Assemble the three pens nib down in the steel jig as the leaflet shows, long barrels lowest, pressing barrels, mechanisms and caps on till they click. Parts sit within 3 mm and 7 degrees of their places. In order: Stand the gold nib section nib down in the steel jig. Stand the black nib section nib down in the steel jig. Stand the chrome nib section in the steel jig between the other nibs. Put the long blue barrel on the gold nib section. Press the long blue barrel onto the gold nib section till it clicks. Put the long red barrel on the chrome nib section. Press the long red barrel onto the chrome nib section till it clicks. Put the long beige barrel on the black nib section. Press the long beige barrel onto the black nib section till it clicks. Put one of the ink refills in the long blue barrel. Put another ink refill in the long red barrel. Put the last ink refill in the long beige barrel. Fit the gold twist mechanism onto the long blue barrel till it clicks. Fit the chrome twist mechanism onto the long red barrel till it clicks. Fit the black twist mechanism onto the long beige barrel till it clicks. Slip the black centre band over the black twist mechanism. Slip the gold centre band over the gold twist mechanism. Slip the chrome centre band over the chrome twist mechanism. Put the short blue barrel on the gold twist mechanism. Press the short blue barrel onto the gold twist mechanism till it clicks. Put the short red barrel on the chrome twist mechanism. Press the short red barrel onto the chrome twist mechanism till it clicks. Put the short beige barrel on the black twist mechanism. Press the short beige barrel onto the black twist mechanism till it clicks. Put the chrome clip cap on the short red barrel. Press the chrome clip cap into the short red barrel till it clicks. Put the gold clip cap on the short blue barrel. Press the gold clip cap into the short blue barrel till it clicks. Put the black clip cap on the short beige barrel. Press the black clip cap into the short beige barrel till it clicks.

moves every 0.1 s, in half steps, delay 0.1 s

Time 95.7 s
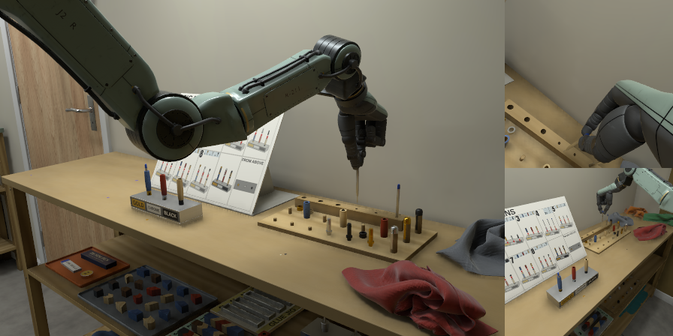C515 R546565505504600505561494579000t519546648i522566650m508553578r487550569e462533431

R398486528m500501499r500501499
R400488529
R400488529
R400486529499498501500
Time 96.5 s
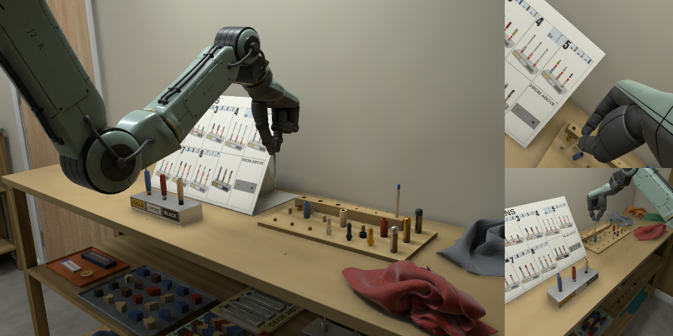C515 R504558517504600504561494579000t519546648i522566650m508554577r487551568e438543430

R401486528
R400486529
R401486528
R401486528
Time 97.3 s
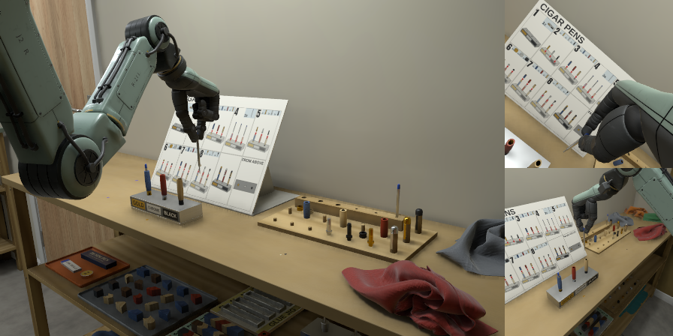C515 R460552529504600504561494579000t519546648i522566650m508554577r487551568e422546433

R408486527
R417492524
R441502517
R466510508
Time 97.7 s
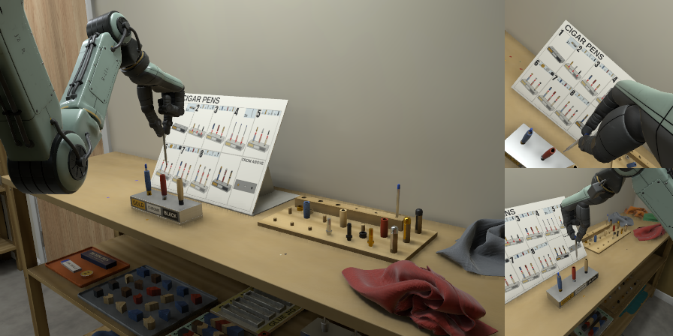C515 R442550534504600504561495579000t519546648i522566650m508554577r487551568e416545436

R486508503
hold
hold
R506506503504500501500
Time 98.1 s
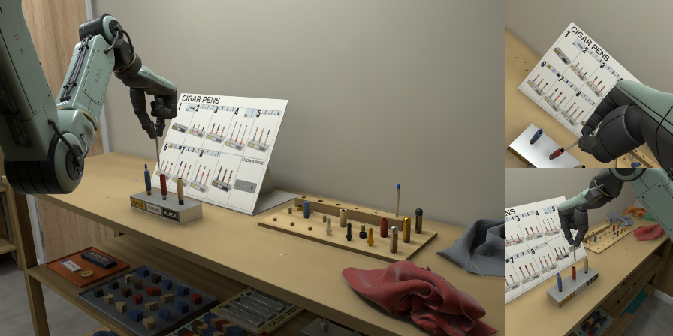C515 R440551535504600504561495579000t519546648i522566650m508554577r487551568e416545436

R508514506506500500500
R506516503
R503516500503500500500
R500520500
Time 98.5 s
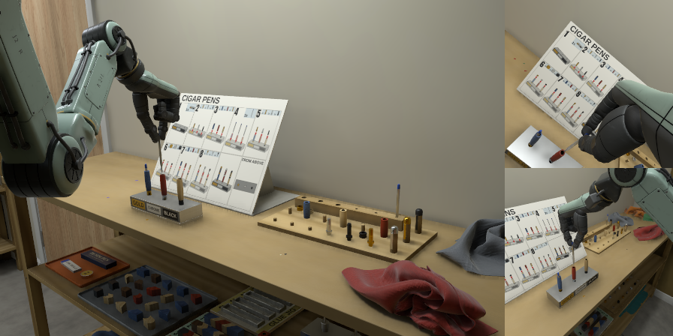C515 R441555536503600506561493579000t519546648i522566650m508554577r487551568e416546433

R500524500t502507499
R500528500
R500532500
R500530500
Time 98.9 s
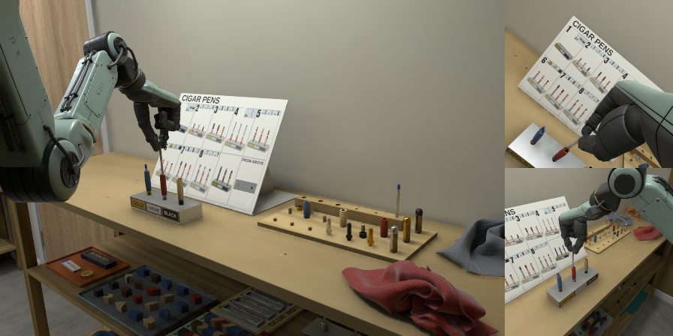C515 R441562536503600507561493579000t520546649i522566650m508554577r487551568e416547430

R500524500
R501518499
R501516499
R500516500
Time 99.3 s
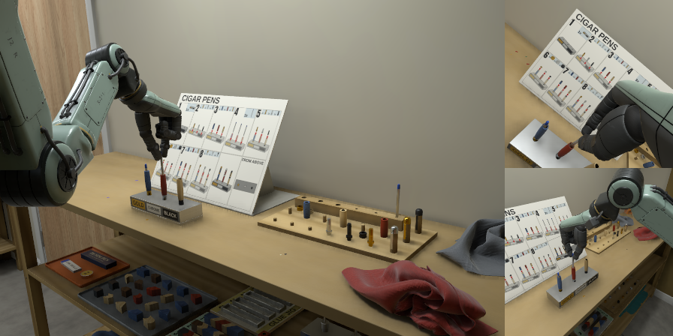C515 R441566536503600507561493579000t520546649i522566650m508554577r487551568e415547428

R500520500
R499526499
R500532500
R500530500
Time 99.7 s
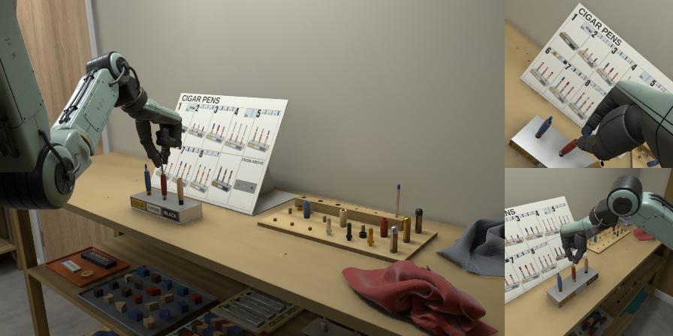C515 R441571536503600507561492579000t520546649i522566650m508554577r487551568e415548426

R500526500
R500516500
hold
hold
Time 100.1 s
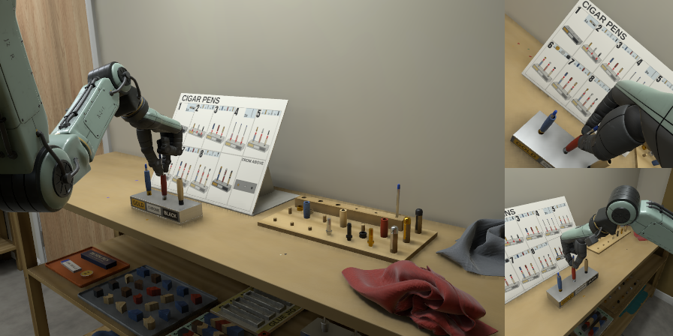C515 R441574536503600507561493579000t520546649i522566650m508554577r487551568e415548425

hold
Rt501505498i501495498
Rt500502500i500498500
Rt500499500i500501500
hold
Rt500499500i500501500
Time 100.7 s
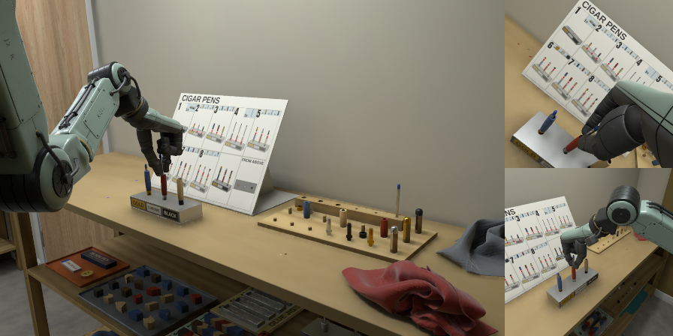C515 R441574536503600507561493579000t520544649i522567650m508554577r487551568e415548425

R500500500t500499500i500501500
Rt500497500i499503500
Rt500494500i499507500m500500502r500499503
Rt500493500i499508500m500498508r500499506
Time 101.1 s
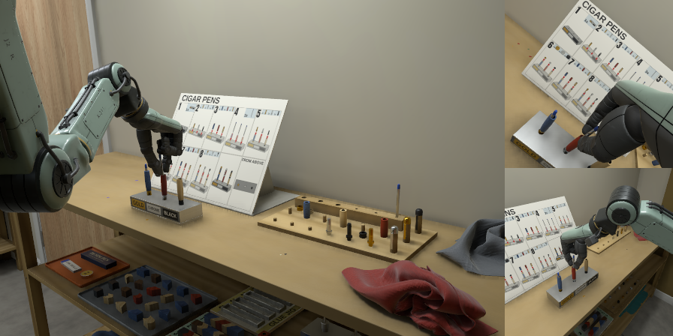C515 R441574536503600507561493579001t519541649i521570650m508554578r487551569e415548425

Rm500499506r500498508
Rm500500503r500499507
Rm500499504r500499505
R500496500m500498505
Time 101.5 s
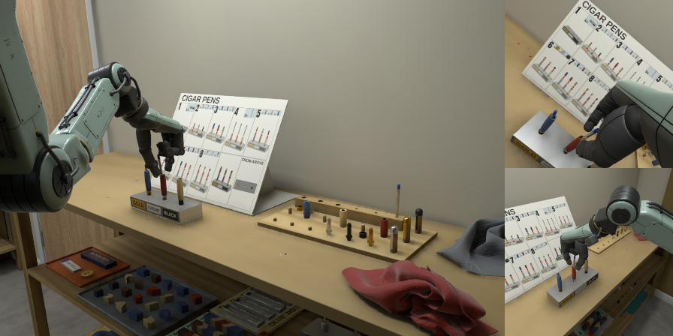C515 R441574536503600507561492579008t519536649i521576650m508553584r487549578e415548425

R500484500m500499504
R500468500m500501502r500500501
R500454500m499501502
R500448500
